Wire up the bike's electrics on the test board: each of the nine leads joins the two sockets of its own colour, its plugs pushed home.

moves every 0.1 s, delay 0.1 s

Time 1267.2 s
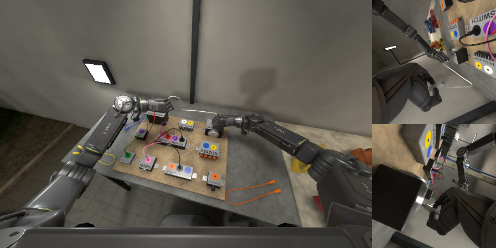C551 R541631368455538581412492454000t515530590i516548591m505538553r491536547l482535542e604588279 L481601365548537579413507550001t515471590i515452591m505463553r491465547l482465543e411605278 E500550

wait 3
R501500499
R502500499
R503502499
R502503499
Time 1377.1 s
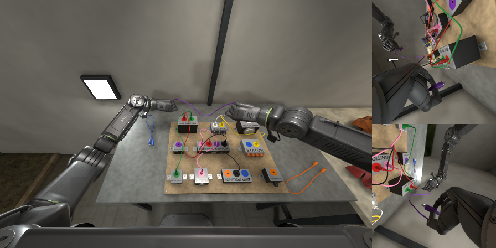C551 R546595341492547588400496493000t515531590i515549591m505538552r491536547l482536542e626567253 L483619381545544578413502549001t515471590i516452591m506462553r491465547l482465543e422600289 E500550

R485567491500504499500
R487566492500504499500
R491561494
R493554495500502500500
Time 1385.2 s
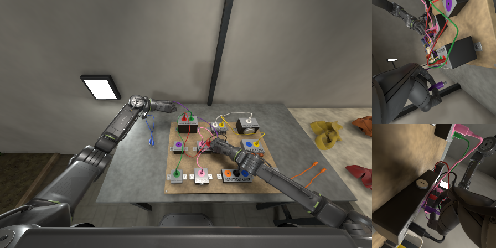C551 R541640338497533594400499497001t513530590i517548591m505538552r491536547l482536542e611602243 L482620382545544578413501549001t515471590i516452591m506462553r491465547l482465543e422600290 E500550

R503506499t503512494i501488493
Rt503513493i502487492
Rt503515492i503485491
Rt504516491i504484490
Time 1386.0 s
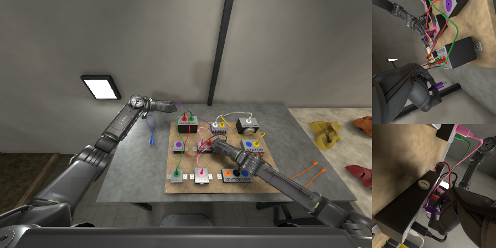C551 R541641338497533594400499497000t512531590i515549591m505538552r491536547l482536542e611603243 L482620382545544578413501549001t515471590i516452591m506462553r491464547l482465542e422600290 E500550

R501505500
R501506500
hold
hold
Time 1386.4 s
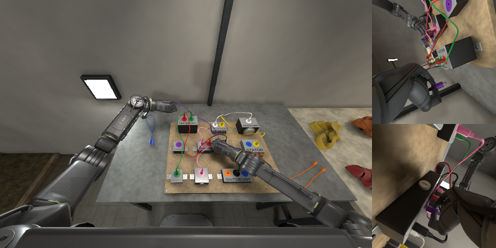C551 R541641338497533594400499497000t512531590i515549591m505538552r491536547l482536542e611603243 L482620382545544578413501549001t515471590i516452591m506462553r491464547l482465542e422600290 E500550

hold
R502504500t506521486i505478483
R503505500t506524483i506477480
R504506500i506476480
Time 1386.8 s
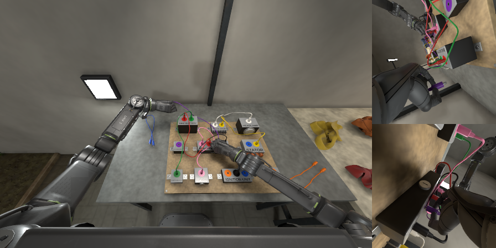C551 R541641338497533594400499497000t512531589i515549591m505538552r491536547l482536542e611603243 L482620382545544578413501549001t515471590i516452591m506462553r491464547l482465542e422600290 E500550

R504508499
R504509499t507523483i506476479
R504510499
hold
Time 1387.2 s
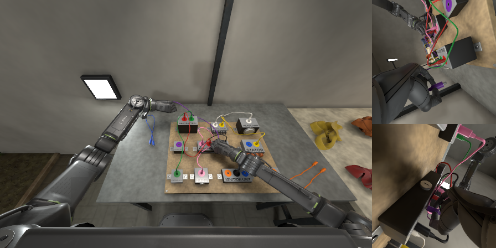C551 R542642338497533594400499497000t511532589i515550591m505538552r491536547l482536542e611603243 L483620382545544578413501549001t515471590i516452591m506462553r491464547l482465542e423600290 E500550

Rt508523483i506476481
R504508500
hold
hold
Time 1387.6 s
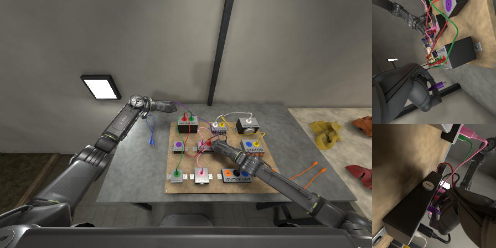C551 R542643338497533594400499497000t511533589i515550592m505538552r491536547l482536542e610603243 L483620382545544578413501549001t515471590i516452591m506462553r491464547l482465542e423600290 E500550

hold
R501502499t507519486i505478484
R500499499t506515490i504481488
R500498500t505511494i503485492
R500497500t504508496i502489495
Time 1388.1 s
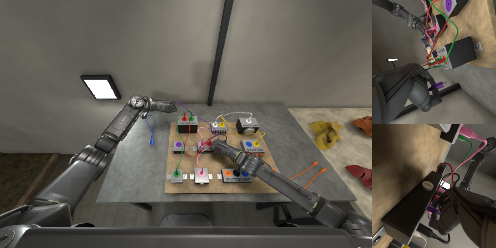C551 R542642338497534594400499497000t512532589i515549592m505538552r491536547l482536542e610603243 L482620382545544578413501549001t515471590i516452591m506462553r491464547l482465542e422600290 E500550

R500496499t503506497i502491496
R500495499t502505497i501492496
Rt501505498i501493497
Rt500504498i500494497
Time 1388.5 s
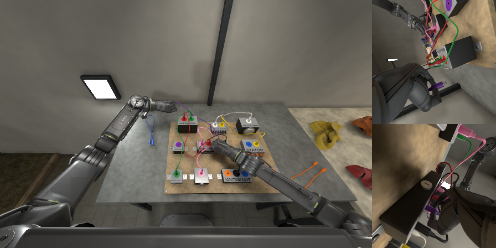C551 R541642338498534594400500498001t514530590i515549592m505538552r491536547l482536542e610603242 L482620382545544578413501549001t515471590i516452591m506462553r491464547l482465542e422600290 E500550

R500497499
Ri501495498m500500501r500500501
Rt499504498l500499501
hold
Rt499502499i500498499 L500498495500501500500
R500499499t500501500i500499500m500500499r500500499l500501499 L502496488500503500500
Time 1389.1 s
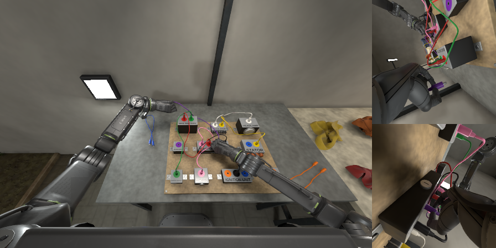C551 R541641338497533594400499498001t514530590i515550592m505538553r491536548l481535543e610603242 L482619381545544578413501549001t515471590i516452591m506462553r491464547l482465542e422600289 E500550

R500496496500499500500t500499500i500501500l500501499 L504496476500505500500
R501491490499498500500t500498500i500501500 L507500464500507499500
R502483484499495500500t500497499i500502499 L510505452500508499500
R505478480498490499500t500497500i500503500 L512509442500509499500
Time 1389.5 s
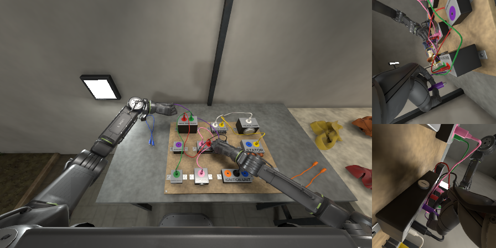C551 R542639336496534594400499495004t515528590i515551592m505538552r491536547l481536542e613600242 L484619372550544575416502555001t515471590i516452591m506462553r491464547l482465542e417603284 E500550

R507473479498484499500t499492501i499508499m500499504r500500503l500500502 L513513436500510500500
R512471480497480499500t498487501i498512500m500499505r500499503l501499503 L514516433500511500500e483518464
R516472482496477499500t497485501i498516499m500500505r500498506l501498504 L514519437500510500500
R521474483496477499500t498488501m500500505r500499503l501498505 L512520444499510500500
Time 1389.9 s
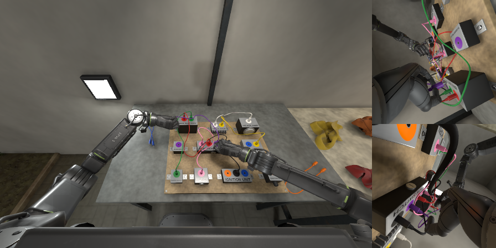C551 R543630330477536590403500475022t513516591i513563592m505537557r492535550l482534545e623580249 L489624351557544569423501563001t515471590i516453591m506462553r491464547l482465542e411609273 E500550

R523476484496477499500t499493500i499506500m500500505 L509520455499508500500
R523479484495476498500m500499504r500500502l500499503 L507520466500507499500
R522481484495476498500 L504519477500505499500
R521484486495475497500t501500499 L502518487500504500500
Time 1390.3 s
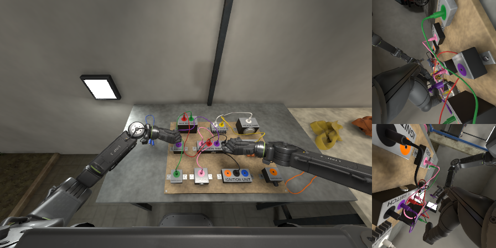C551 R550622324455540580413500451031t512509591i513570592m505536562r492534553l482533549e627565250 L492631338563544564428502569001t515471590i516453591m506462553r491464547l482465542e409612266 E500550

R521486487496475496500r500500502 L501513493
R519487488496475496500 L500508497
R518488489497476496500
R517489490497476496500
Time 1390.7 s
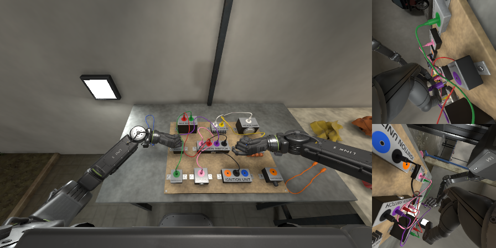C551 R556618320437545563430500429031t513509591i513569592m505536562r492534555l482533550e627562250 L492634337564545563429502571001t515471590i516453591m506462553r491464547l482465542e409613265 E500550

R515490492497477496500
R512492494497479497500
R508494496498482497500
R505496498499486498500
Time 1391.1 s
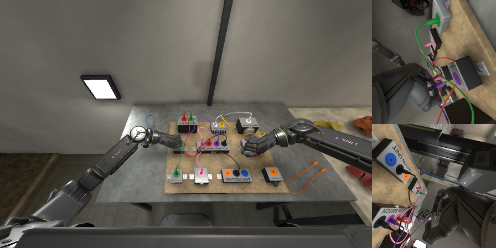C551 R560615317425549545449500414031t513509591i513569592m505536562r492534555l482533550e626562254 L492634337564545563429502571001t515471590i516453591m506462553r491464547l482465542e409613265 E500550

R503497498499491498500
hold
hold
R499499499500499500500
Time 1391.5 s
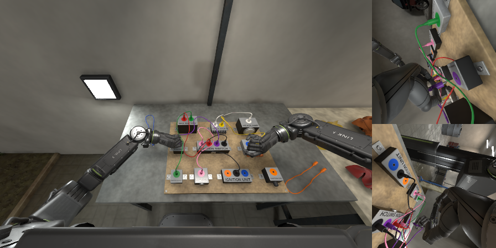C551 R561615316423550538455500410031t513509591i513569592m505536562r492534555l482533550e625563257 L492634337564545563429502571001t515471590i516453591m506462553r491464547l482465542e409613265 E500550

hold
hold
L499503501498499497500
L499507502497498495500
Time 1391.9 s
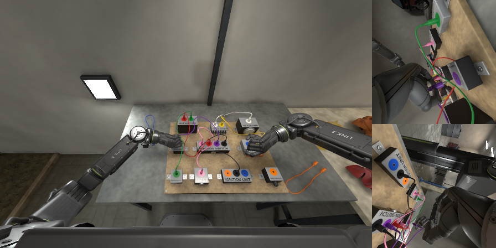C551 R561615317422550538456500410031t513509591i513569592m505536562r492534555l482533550e625563257 L492635337564545563429502571001t515471590i516453591m506462553r491464547l482465542e409613265 E500550

L499510502496498493500
L499511501496498493500
L498510500497499495500
L499508499498499497500
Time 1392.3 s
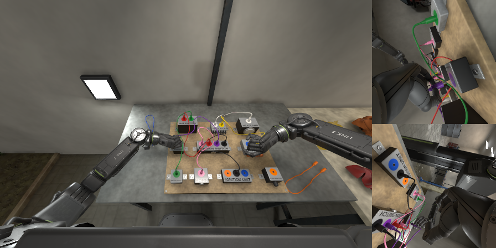C551 R561615317422550538456500410031t513509591i513569592m505536562r492534555l482533550e625563257 L492638338566543562428511569001t515471590i516453591m506462553r491464547l482465542e412615263 E500550

L499505499
hold
hold
hold
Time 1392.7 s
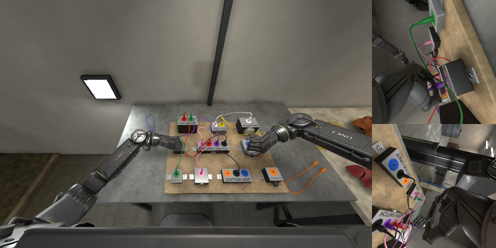C551 R561615317422550538456500410031t513509591i513569592m505536562r492534555l482533550e625563257 L492639338566543562428512568001t515471590i516453591m506462553r491464547l482465542e412615263 E500550

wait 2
L499500499
L499502499
L499504499
L498504498
L498504497
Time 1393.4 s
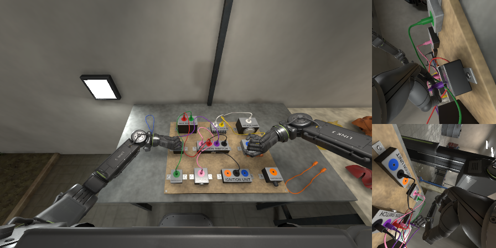C551 R561615317422550538456500410031t513509591i513569592m505536562r492534555l482533550e625563257 L492640338566542562428512568001t515471590i516453591m506462553r491464547l482465542e413616263 E500550

L498505497
L498506498
hold
L499504499
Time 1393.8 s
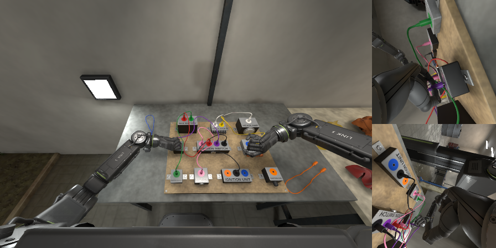C551 R561615317422550538456500410031t513509591i513569592m505536562r492534555l482533550e625563257 L492642338566542562428512568001t514471590i516453591m506462553r491464547l482465542e413616263 E500550

hold
hold
hold
Lt505479487i505520484
L499503499t506476484i506522481
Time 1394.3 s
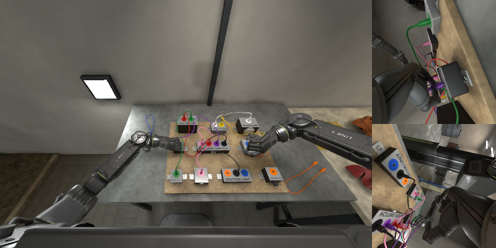C551 R561615317422550538456500410031t513509591i513569592m505536562r492534555l482533550e625563257 L492642338566542562428512568001t513471590i516452591m506462553r491464547l482465542e413616263 E500550

L499505499t506475483i506523480
L499506499
L498507499
L498507499
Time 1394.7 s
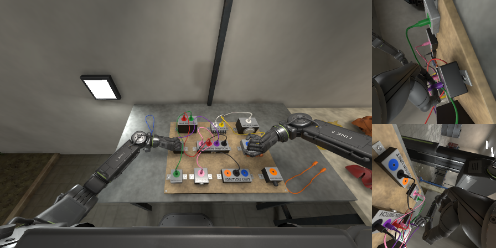C551 R561615317422550538456500410031t513509591i513569592m505536562r492534555l482533550e625563257 L492642338566542562428512568000t513470590i515452591m506462553r491464547l482465542e413616263 E500550

L498506499
hold
hold
hold
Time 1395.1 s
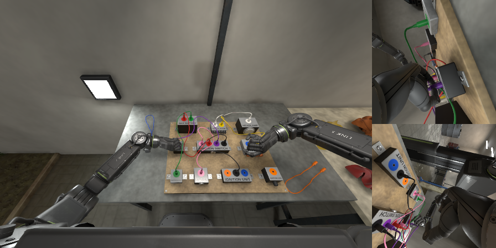C551 R561615317422550538456500410031t513509591i513569592m505536562r492534555l482533550e625563258 L491643338566542562428512568000t513470590i515452591m506462553r491464547l482465542e413616263 E500550

L499501499t506479487i505521484
L499499499t506483491i504518488m500500499r500499499l500499500
L499497500t505488494i503514491
L499496500t505491496i502511494
L499495500t504493497i502509495
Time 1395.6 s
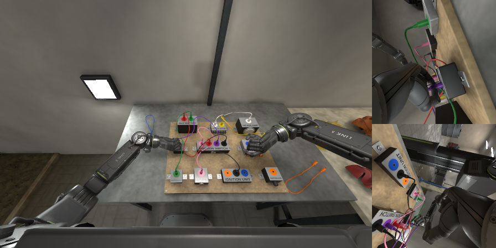C551 R561615317422550538456500410031t513509591i513569592m505536562r492534555l482533550e625563257 L491643337566543562428512568001t514470590i516452591m506462552r491463546l481464542e413616263 E500550

L499494500t503494497i501508495m500500501
Lt501495498i499507496
hold
L499497499t500495498i500505497r500500501
